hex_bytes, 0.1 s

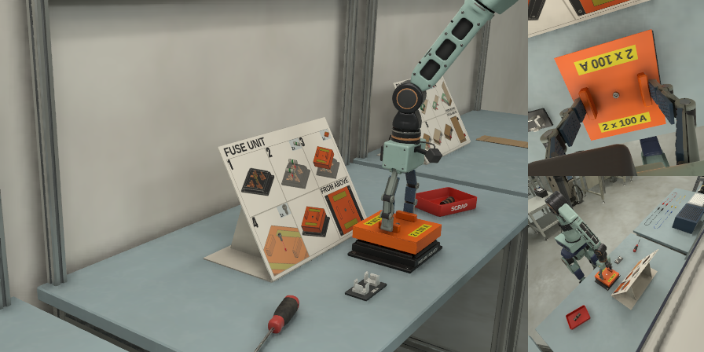R 319 525 1450, -1 100 1, 60 0 80, 99. Base. Camera 610, 1 29 96, 100 -2 0

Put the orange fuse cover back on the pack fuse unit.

80080181980080080059A800800800
